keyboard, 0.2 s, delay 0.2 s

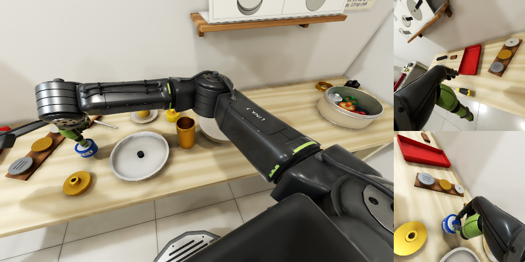R -339 374 286, -4 100 2, -77 -4 64, 3, tips 15 33 124, 17 57 125, 7 44 65, -10 41 57, -21 41 52. L -538 256 63, -2 100 2, 80 3 -60, 96, tips 15 12 123, 21 -106 124, 4 -106 125, -13 -107 122, -28 -104 102. Base. Camera 451, 0 75 66, 100 0 0

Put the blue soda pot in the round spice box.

R> d40 r23 w13 e3 x3
